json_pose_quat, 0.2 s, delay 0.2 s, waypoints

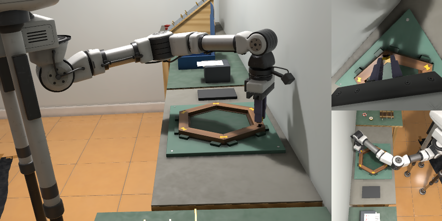R 702 -431 882, 0 0 -100, -91 -41 0, 20. Camera -61 -1130 1327, 49 79 -38, 83 -55 -7
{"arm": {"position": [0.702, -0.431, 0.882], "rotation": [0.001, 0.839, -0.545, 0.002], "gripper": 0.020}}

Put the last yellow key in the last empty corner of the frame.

{"arm": {"position": [0.701, -0.433, 0.871], "rotation": [0.001, 0.842, -0.540, -0.002], "gripper": 0.010}}
